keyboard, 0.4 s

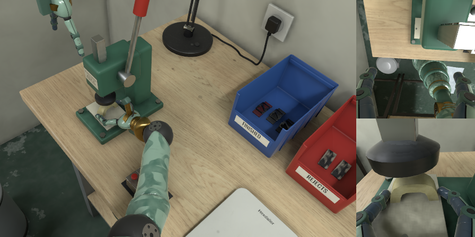R -118 623 512, -73 28 63, 66 0 75, 54, tips 0 -35 96, 0 30 97. L -183 410 510, 0 100 0, 68 0 -74, 83, tips 0 50 96, 0 -49 97. Camera 664, 7 78 62, 100 -9 0

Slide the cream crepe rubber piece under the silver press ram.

R> r5 w1 z2 thumb 0 1 0 index 0 3 0
